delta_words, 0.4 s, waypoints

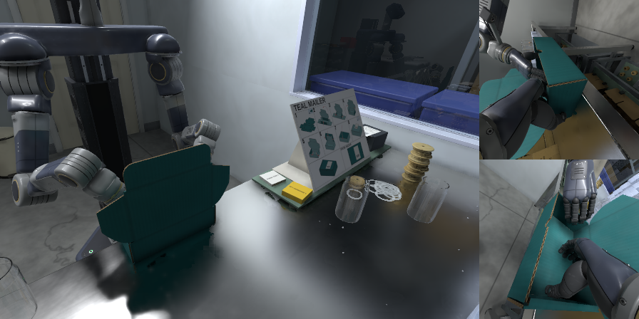R -219 508 508, 7 99 -15, 90 0 43, 76, tips 16 3 124, 21 96 125, 4 92 125, -13 93 121, -27 91 108. L -85 485 603, 48 65 -59, 79 -2 62, 11, tips 13 -32 124, 20 -58 124, 5 -58 123, -13 -59 121, -28 -59 109. Base. Camera 1275, 2 49 87, 100 -5 0

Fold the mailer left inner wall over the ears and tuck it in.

R left 2 down 13 near 3 tipaway 0 close 2t499499500i501496501m500500500r500500500l500503499 L left 4 up 48 away 21 tipaway 5 ccw 6 tipleft 12 open 40t501519500i501477501m500480502r500478501l500478500 B500500500
